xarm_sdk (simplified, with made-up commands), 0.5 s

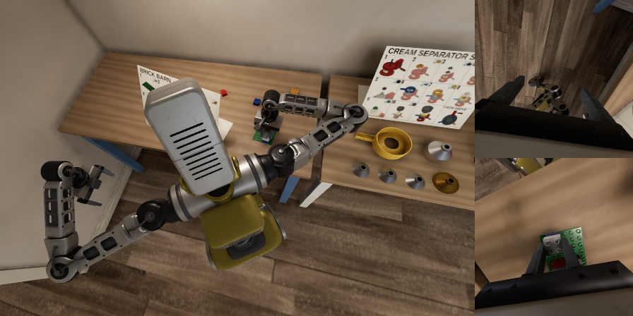R 255 -270 50, -12 11 -99, 70 71 0, 31. L 255 430 152, 0 0 -100, 83 -55 0, 110. Base. Camera -168 -44 907, 40 -6 -92, -37 -92 -10
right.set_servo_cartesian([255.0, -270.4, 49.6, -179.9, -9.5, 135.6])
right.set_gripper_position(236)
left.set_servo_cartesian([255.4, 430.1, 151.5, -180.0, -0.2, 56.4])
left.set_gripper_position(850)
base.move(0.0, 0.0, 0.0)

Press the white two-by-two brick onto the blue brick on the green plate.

right.set_servo_cartesian([256.4, -269.7, 44.5, -179.9, -9.5, 135.6])
right.set_gripper_position(11)
left.set_servo_cartesian([255.5, 429.9, 151.8, -179.9, -0.2, 56.4])
